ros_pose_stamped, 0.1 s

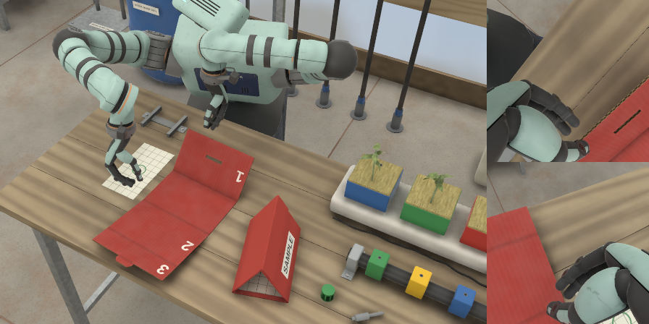R 654 -123 99, 19 59 -79, 15 -81 -57, 14, tips 13 26 104, 18 52 105, 4 52 105. L 455 12 118, 66 -26 -70, 65 -26 71, 16, tips 13 -25 104, 18 -54 105, 3 -55 105. Base. Camera 1457 278 1027, -69 -12 -71, -17 98 0
right_pose: {position: {x: 0.6540, y: -0.1228, z: 0.0994}, orientation: {x: -0.944, y: -0.044, z: -0.114, w: 0.306}}
right_gripper: {position: 0.0136}
right_thumb: {thumb_x: 0.0129, thumb_y: 0.0261, thumb_z: 0.1043}
right_index: {index_x: 0.0179, index_y: 0.0524, index_z: 0.1050}
right_middle: {middle_x: 0.0037, middle_y: 0.0524, middle_z: 0.1053}
left_pose: {position: {x: 0.4554, y: 0.0122, z: 0.1184}, orientation: {x: 0.762, y: 0.520, z: 0.218, w: 0.319}}
left_gripper: {position: 0.0164}
left_thumb: {thumb_x: 0.0128, thumb_y: -0.0253, thumb_z: 0.1043}
left_index: {index_x: 0.0179, index_y: -0.0539, index_z: 0.1051}
left_middle: {middle_x: 0.0033, middle_y: -0.0547, middle_z: 0.1053}
base: {forward: 0.0000, left: 0.0000, turn_left: 0.000}

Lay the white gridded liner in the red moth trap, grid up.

right_pose: {position: {x: 0.6491, y: -0.1356, z: 0.1125}, orientation: {x: -0.940, y: -0.158, z: -0.077, w: 0.292}}
right_gripper: {position: 0.0140}
right_thumb: {thumb_x: 0.0127, thumb_y: 0.0259, thumb_z: 0.1050}
right_index: {index_x: 0.0179, index_y: 0.0526, index_z: 0.1050}
right_middle: {middle_x: 0.0037, middle_y: 0.0523, middle_z: 0.1054}
left_pose: {position: {x: 0.4519, y: 0.0011, z: 0.1212}, orientation: {x: 0.761, y: 0.527, z: 0.212, w: 0.314}}
left_gripper: {position: 0.0057}
left_thumb: {thumb_x: 0.0133, thumb_y: -0.0301, thumb_z: 0.1032}
left_index: {index_x: 0.0178, index_y: -0.0499, index_z: 0.1040}
left_middle: {middle_x: 0.0033, middle_y: -0.0519, middle_z: 0.1044}
base: {forward: 0.0000, left: 0.0001, turn_left: 0.000}
